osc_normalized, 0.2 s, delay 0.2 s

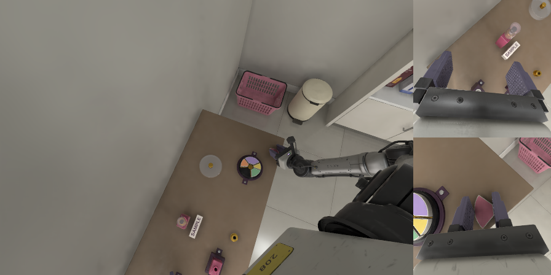R 217 -468 32, 75 -8 -65, -11 -99 0, 34. L 147 207 217, 68 -30 -67, -40 -91 0, 94. Base. Head -39 69. Camera 203 -35 933, 28 -23 -93, -63 -78 0

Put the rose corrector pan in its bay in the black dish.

[0.001, 0.004, 0.041, 0.000, 0.000, 0.000, 0.40, 0.000, 0.000, 0.000, 0.000, 0.000, 0.000, -1.00, 0.000, 0.000, 0.000, 0.000, 0.000]
